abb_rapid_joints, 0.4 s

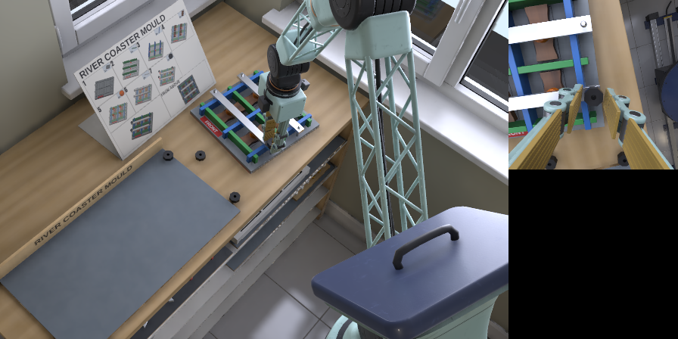R joints 31 38 117 0 25 84, 611 -347 888, 0 0 -100, -91 41 0, 38. Torso joints 121. Camera 72 567 2289, 30 -47 -83, -76 -65 9
MoveAbsJ [30.8,38.0,116.8,-0.5,25.0,83.6], vmax, fine, tool0;
g_MoveTo 37.7;
Set_torso [121.1];

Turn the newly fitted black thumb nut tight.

MoveAbsJ [30.9,38.0,116.9,-0.1,24.8,45.3], vmax, fine, tool0;
